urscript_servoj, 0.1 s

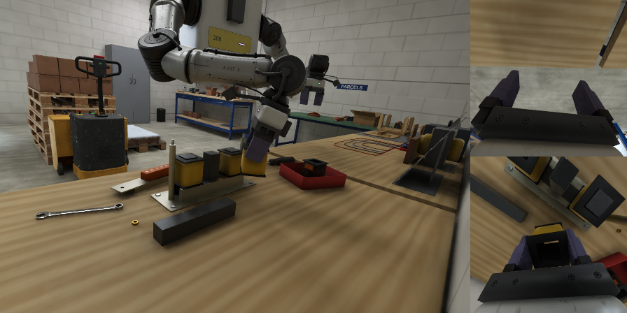R joints 51 24 -58 68 46 -105 -21, 575 -239 122, -18 -25 -95, -82 58 0, 56. L joints -25 58 13 144 60 -104 39, 249 374 228, 0 0 -100, 0 -100 0, 94. Torso joints 527. Base. Camera 962 -583 252, -77 58 -27, 58 81 10
servoj([0.8895, 0.4103, -1.0053, 1.1852, 0.8041, -1.8378, -0.3628]) # right
rq_move(104) # right
servoj([-0.4415, 1.0119, 0.2209, 2.5103, 1.0502, -1.8133, 0.6876]) # left
rq_move(0) # left
set_torso([0.527])
set_base([0.000, 0.000, 0.0000])

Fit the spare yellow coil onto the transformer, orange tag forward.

servoj([0.8905, 0.4283, -0.9455, 1.2069, 0.8760, -1.9077, -0.0815]) # right
rq_move(131) # right
servoj([-0.4375, 1.0124, 0.2173, 2.5101, 1.0503, -1.8140, 0.6895]) # left
set_base([0.000, 0.000, 0.0003])
